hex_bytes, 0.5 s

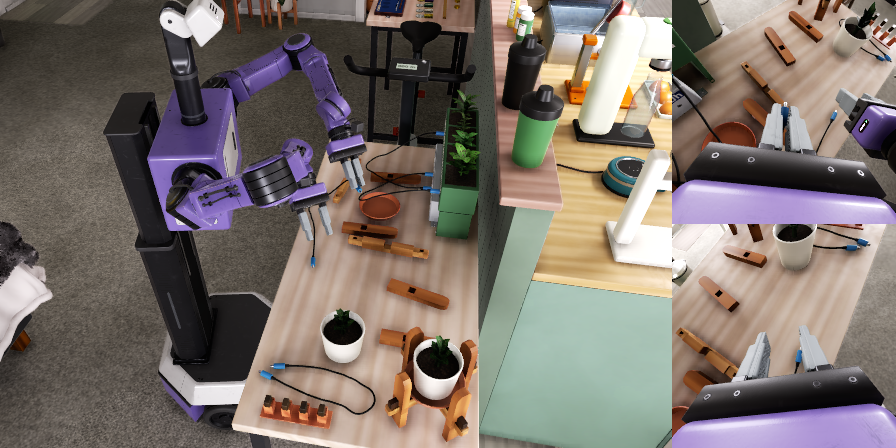R -52 974 1019, 29 68 -68, -92 0 -39, 42. L 49 917 1153, 30 69 -66, -91 0 -41, 11. Base. Camera 1086, -1 68 73, 100 1 0

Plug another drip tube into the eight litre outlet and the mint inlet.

73C85E8687757F488E8CE800800800800800800FEE800800800
